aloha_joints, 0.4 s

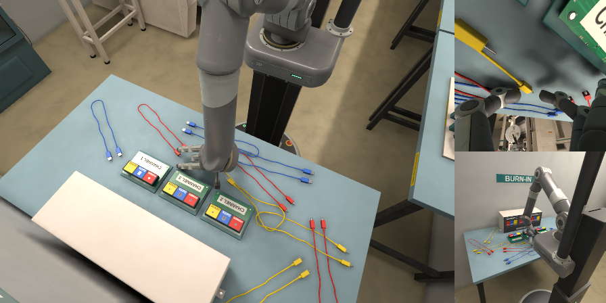R joints 7 53 7 116 -50 45 85, 408 -86 13, -35 -28 -89, 47 -88 10, 32, tips 0 -29 158, 30 125 157, 0 26 160, -30 124 157. Torso joints 901. Base. Camera 778 136 839, -44 -20 -87, -43 90 1
[0.126, 0.927, 0.117, 2.030, -0.868, 0.777, 1.490, 0.21, 0.000, -0.029, 0.158, 0.030, 0.125, 0.157, 0.000, 0.026, 0.160, -0.030, 0.124, 0.157, 0.901, 0.000, 0.000, 0.000]

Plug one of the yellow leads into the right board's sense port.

[0.097, 1.020, 0.129, 1.887, -0.825, 0.983, 1.412, 0.21, 0.000, -0.029, 0.158, 0.030, 0.125, 0.157, 0.000, 0.026, 0.160, -0.030, 0.124, 0.157, 0.901, 0.000, 0.000, 0.000]
